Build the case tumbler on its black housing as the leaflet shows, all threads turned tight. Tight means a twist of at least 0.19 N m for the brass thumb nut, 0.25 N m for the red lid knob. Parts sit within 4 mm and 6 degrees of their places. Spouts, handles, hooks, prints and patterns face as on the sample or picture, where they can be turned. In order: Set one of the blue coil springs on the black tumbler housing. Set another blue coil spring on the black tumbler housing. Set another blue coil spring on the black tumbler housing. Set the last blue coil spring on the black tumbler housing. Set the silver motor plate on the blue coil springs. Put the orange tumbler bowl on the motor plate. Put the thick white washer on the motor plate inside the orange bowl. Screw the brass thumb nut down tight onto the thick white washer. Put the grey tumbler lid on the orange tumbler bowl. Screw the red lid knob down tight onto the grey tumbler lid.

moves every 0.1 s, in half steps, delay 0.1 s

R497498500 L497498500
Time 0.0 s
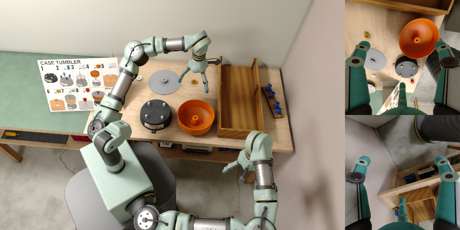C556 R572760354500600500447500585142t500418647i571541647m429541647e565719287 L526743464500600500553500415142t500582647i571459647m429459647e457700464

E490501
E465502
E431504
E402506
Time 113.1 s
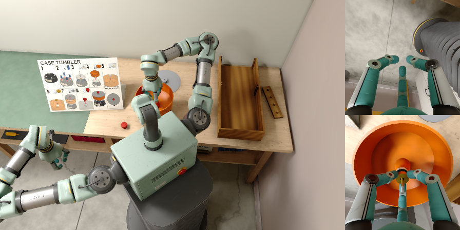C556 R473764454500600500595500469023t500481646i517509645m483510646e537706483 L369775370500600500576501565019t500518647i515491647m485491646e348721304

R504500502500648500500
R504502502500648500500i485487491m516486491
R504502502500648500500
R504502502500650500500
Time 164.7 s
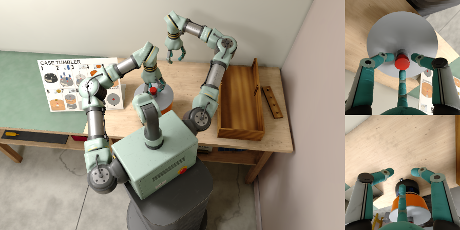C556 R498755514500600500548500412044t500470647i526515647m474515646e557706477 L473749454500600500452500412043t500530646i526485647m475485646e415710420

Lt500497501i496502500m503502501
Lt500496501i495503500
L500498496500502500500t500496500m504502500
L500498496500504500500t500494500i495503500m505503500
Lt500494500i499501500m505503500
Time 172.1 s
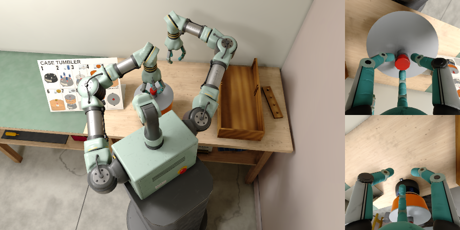C556 R498755514500600500548500412044t500470647i526515647m474515646e557706477 L473750455500600500432500426043t500529646i525486646m474485646e415709420

hold
hold
hold
L499496497500502500500t500496500i497502500m503502500
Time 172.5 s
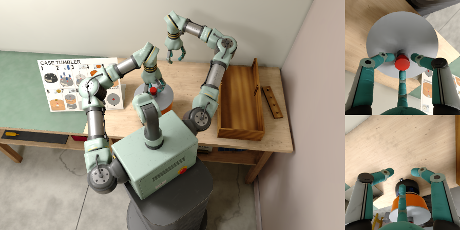C556 R498755514500600500548500412044t500470647i526515647m474515646e557706477 L473750454500600499450499414043t500529646i525486646m474485646e415710420

Li496502500m504502500
L499496497500504500500t500496500m504502500
L500498496500506500500t500496500i496502500m504502500
L500498496500510500500t500496500i496502500m504502500
L500498496500520500500t500496500i496502500m504502500
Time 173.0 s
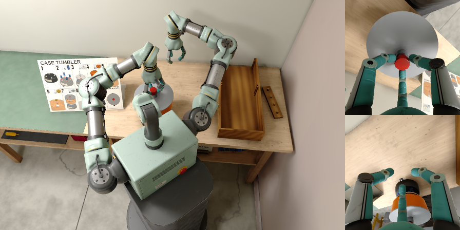C556 R498755514500600500548500412044t500470647i526515647m474515646e557706477 L473750455500600499448499415034t500524646i522488646m478487646e415710420

L499500497500556500500t500496499i495503498m506503498
L499504497500596500500t500488495i485510492m516509492
L499504497500624500500t500481490i476515485m525514485
L500502496501634498500t500480489i475515484m526514484
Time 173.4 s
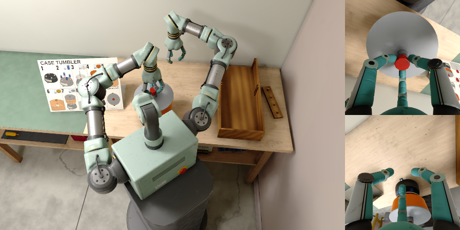C556 R498755514500600500548500412044t500470647i526515647m474515646e557706477 L473750455500600499426499433030t500523647i520488646m479488646e415708420

L500502496499638497500
L500500496498640499500i476515485
L502500496500640500500t500481491e504484495
L502500496500638500500
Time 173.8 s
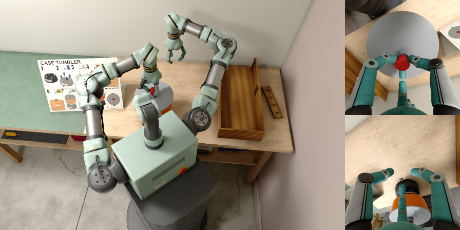C556 R498755514500600500548500412044t500470647i526515647m474515646e557706477 L473750455500600499400500509028t500522645i519488646m480489646e414703418

L500500496501638498500
L500500496498638499500
L500500496500638500500
L500500496500638500500
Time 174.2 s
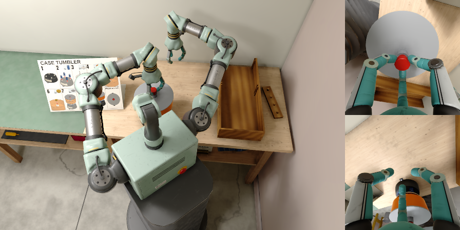C556 R498755514500600500548500412044t500470647i526515647m474515646e557707477 L473750455500600500439500580028t500522646i519489646m480489646e414700417

L501500494500638500500
L501500494498638499500e503494499
L500500496498638499500
L500502496498640499500
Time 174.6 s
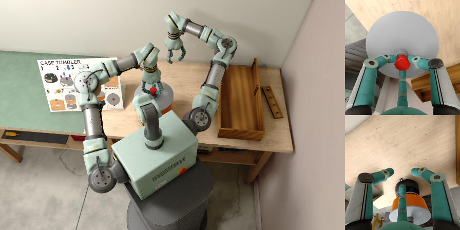C556 R498755514500600500548500412044t500470647i526515647m474515646e557706477 L473750455499600500518500598028t500522646i519489646m480489645e415696415

L498502495500640500500
L498500495500638500500
L498500495498638499500m525512485
L498502495498630499500
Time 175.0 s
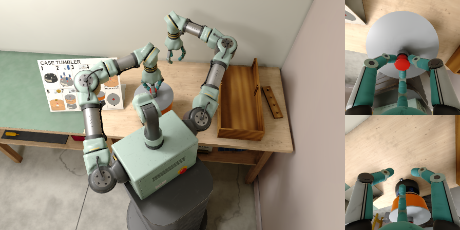C556 R498755514500600500548500412044t500470647i526515647m474515646e557706477 L473750455500600500585500552028t500522646i519489646m480489645e415694415

L498502495498592499500
L498500495500548500500
hold
hold
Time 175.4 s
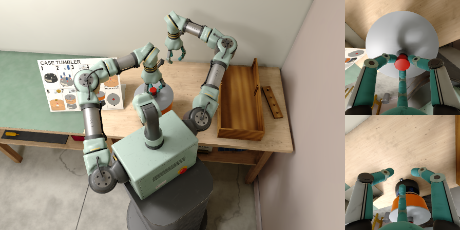C556 R498755514500600500548500412044t500470647i526515647m474515646e557706477 L473750455500600500600500495028t500522646i519489646m480489645e415692414

hold
L498500495500538500500
L498502495500580500500e503506503
L498502495500610500500
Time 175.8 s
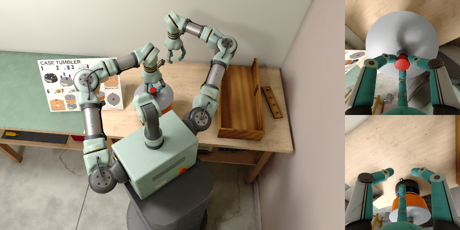C556 R498755514500600500548500412044t500470647i526515647m474515646e557706477 L473750455500600500599500489028t500522646i519489646m480489645e415692414

L498502495500618500500
L497500497500620500500
L497502497500620500500
L499502497499620502500
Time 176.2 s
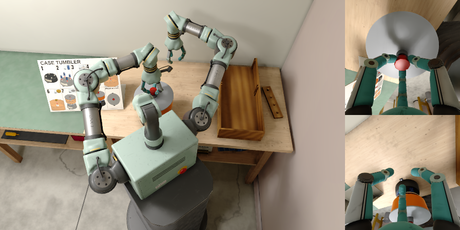C556 R498755514500600500548500412044t500470647i526515647m474515646e557706477 L473750455500600500570500428028t500522646i520489646m480489645e415691414

L499502497499620502500
L499502497500622500500
L499502497498614499500
L499502497500580500500
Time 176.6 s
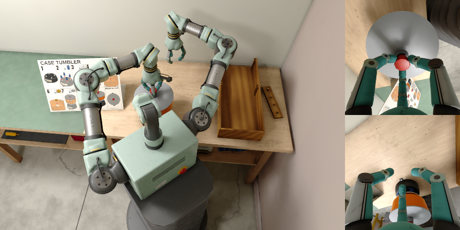C556 R498755514500600500548500412044t500470647i526515647m474515646e557706477 L473751455500600500505500400028t500522646i519489646m480489645e416690413

L499502497500542500500
hold
L499500497500502500500
hold
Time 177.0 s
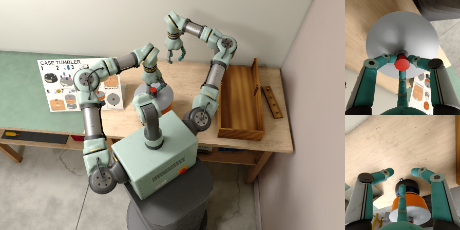C556 R498755514500600500548500412044t500470647i526515647m474515646e557706477 L473751454500600499469500405028t500522646i519489646m480489645e416689413

Lt500485493i482512490m520509490
L500502496500496500500t500495498i493504497m507503497
L500502496500494500500t500501500i500499500m499500500
L500502496500486500500t500502500i501499500m498499500e502510505
L499500497502472501500t500503500i502499500m497499500
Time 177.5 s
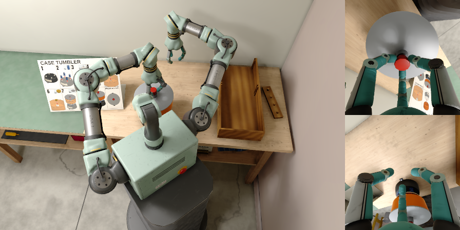C556 R498755514500600500548500412044t500470647i526515647m474515646e557706477 L473751454500600499470499405031t500523646i521488646m480488646e416689413

L499498497502434501500t500503500i502498500m497499500
L499494497501396503500t500503500i502498500
L500494496500370500500m499500500e502510505
L500494496500360500500t500502500i502499500m499499500
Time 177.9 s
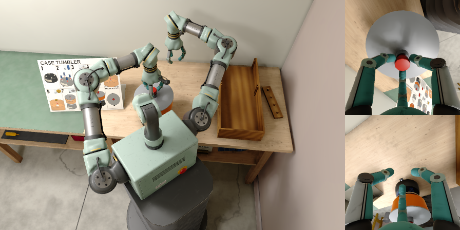C556 R498755514500600500548500412044t500470647i526515647m474515646e557706477 L473751455500600500502500400037t500526646i523487646m476487646e416690413

L500496496500360500500t500502501m499499501
L499496497502358501500i502499501
L500498496502358501500m499499501e501512507
L500498496502358501500
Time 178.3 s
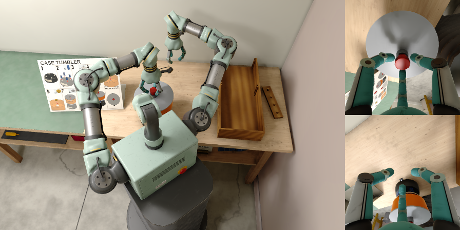C556 R498755514500600500548500412044t500470647i526515647m474515646e557707477 L473750455500600499576500435041t500529646i525486646m475486646e416691413

L500498496500360500500
L499498497500360500500
L500498496500360500500e500518509
L500498496502358501500
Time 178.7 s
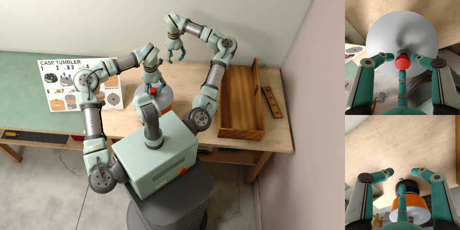C556 R498755514500600500548500412044t500470647i526515647m474515646e557706477 L473750455500600499599500515042t500529647i526485647m475485647e415693414

L500498496502358501500
L499498497502358501500
L500498496500360500500
L500498496500360500500e502520510
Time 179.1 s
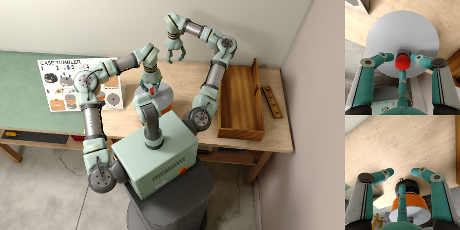C556 R498755514500600500548500412044t500470647i526515647m474515646e557706477 L473750455500600500554500584042t500529647i526485647m475485647e415695415

L500498496500358500500
L499498497500358500500
L499498497500358500500
L500498496499360502500
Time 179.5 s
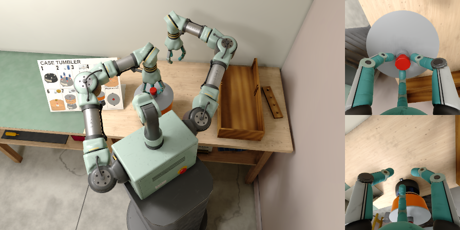C556 R498755514500600500548500412044t500470647i526515647m474515646e557706477 L473750455500600500472500596042t500529647i526485647m475485647e414698416

L502496496501360503500e505524509
L502496496499360502500
L500498496502358501500
L499498497500358500500
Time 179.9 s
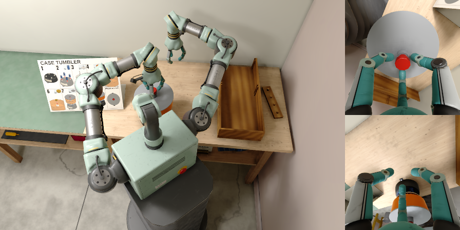C556 R498755514500600500548500412044t500470647i526515647m474515646e557706477 L473750454500600499410500543042t500529647i526485647m475485647e414702417

L499498497502358501500
L499498497500360500500
L500498496500360500500e504532511
L500498496500368500500
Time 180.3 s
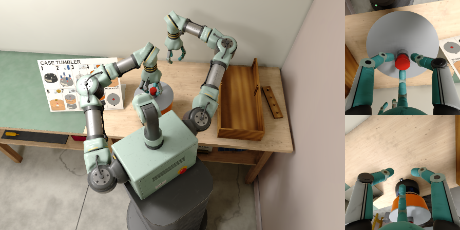C556 R498755514500600500548500412044t500470647i526515647m474515646e557706477 L473750455500600500408499460042t500529647i526485647m475485647e414705419

L500498496502406501500
hold
L500498496500486500500t500501500
hold
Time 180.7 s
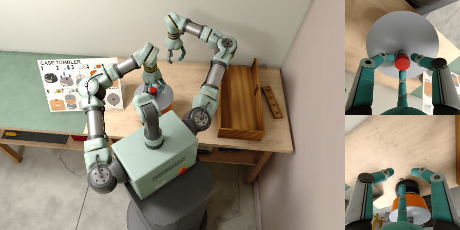C556 R498755514500600500548500412044t500470647i526515647m474515646e557706477 L473750455500600500449500414042t500529647i526485647m475485647e415709420

hold
Lt500495500i496502500m504502500
L499498497500502500500i496503500m505503500
Lt500495500i495503500
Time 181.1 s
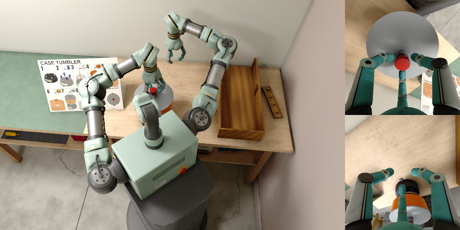C556 R498755514500600500548500412044t500470647i526515647m474515646e557706477 L473750455500600499449499414042t500529647i525485647m475486647e415709420

L500496496500504500500t500495500i495503500m505503500
L500496496500508500500t500495500i495503500m502501500
L500498496500520500500t500496498i495503497m506504497
L500500496500554500500t500488494i485509491m517510491
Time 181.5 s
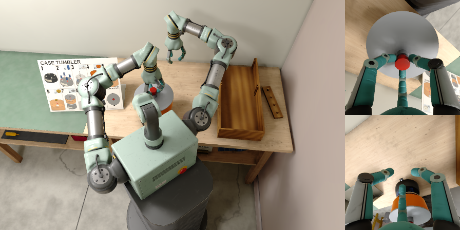C556 R498755514500600500548500412044t500470647i526515647m474515646e557706477 L473750455500600499447499415032t500524647i521488647m479488648e415709420

L499504497500590500500t500481490i476515485m526514484
L500502496500616500500t500479489i475516484m528515483
L500500496501626498500t500480490
L500500496501628498500i475515485m527514484
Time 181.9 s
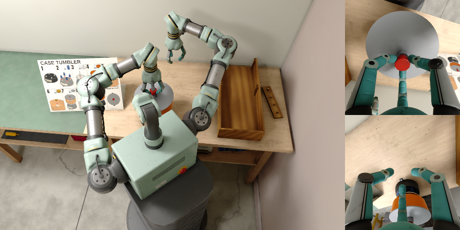C556 R498755514500600500548500412044t500470647i526515647m474515646e557706477 L473751455499600499416499446029t500522646i519489646m480489646e414706419

L500500496501628498500e500486496
L500500496500628500500
L500500496500628500500
L500500496500628500500
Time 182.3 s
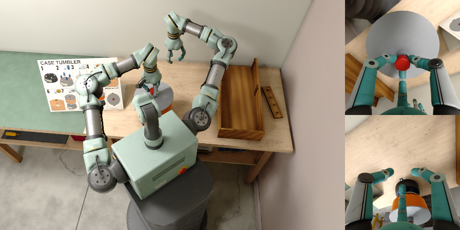C556 R498755514500600500548500412044t500470647i526515647m474515646e558706477 L473751455500600500402500520029t500522646i519489646m480489646e414703418

L500500496500620500500
L500500496500584500500
L500500496500544500500
hold
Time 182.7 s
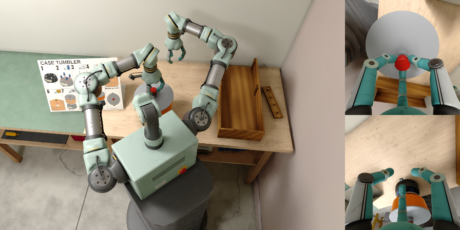C556 R498755514500600500548500412044t500470647i526515647m474515646e557706477 L473751455500600500438500578029t500522646i519488646m480489646e414699417

hold
hold
L500500496498544499500
L500500496498590499500e504498500
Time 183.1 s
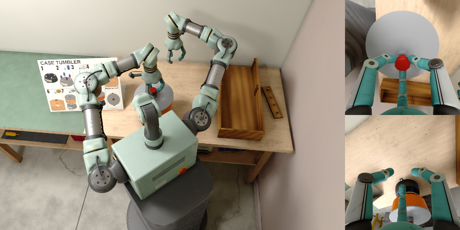C556 R498755514500600500548500412044t500470647i526515647m474515646e557706477 L473751455500600500443500582029t500522646i519488646m480489646e414699416

L500500496500624500500
L500500496500634500500
L500500496500636500500
L500500496498636499500
